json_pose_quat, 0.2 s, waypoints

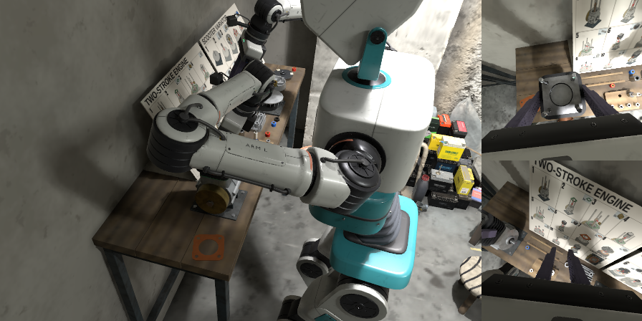R 470 -183 230, 37 19 -91, 46 -89 0, 30. L 396 76 186, 41 4 -91, 11 -99 0, 98. Base. Camera 34 773 824, 29 -70 -65, -92 -39 0
{"right": {"position": [0.470, -0.183, 0.230], "rotation": [0.050, -0.948, -0.234, -0.210], "gripper": 0.030}, "left": {"position": [0.396, 0.076, 0.186], "rotation": [0.011, -0.976, -0.052, -0.209], "gripper": 0.098}, "base": [0.000, 0.000, 0.000]}

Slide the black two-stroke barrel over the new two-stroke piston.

{"left": {"position": [0.395, 0.076, 0.187], "rotation": [0.012, -0.976, -0.053, -0.211], "gripper": 0.118}}
